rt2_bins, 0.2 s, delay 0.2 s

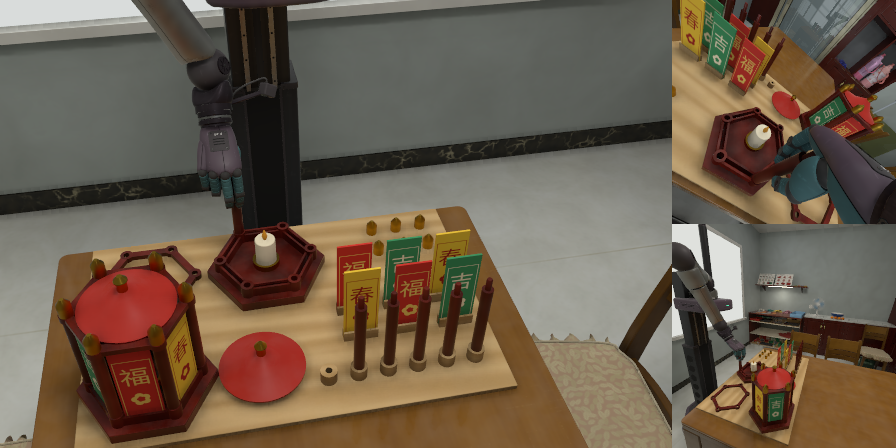R 380 -102 928, 0 0 -100, 100 0 0, 12, tips 15 30 125, 24 60 126, 6 55 126, -10 42 60, -21 40 55. Base. Camera 1428 -114 1756, -74 15 -65, 19 98 0

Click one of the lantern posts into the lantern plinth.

0 128 127 160 128 128 128 211 128 124 128 128 132 128 128 131 128 128 128 128 128 128 128 128 128 128
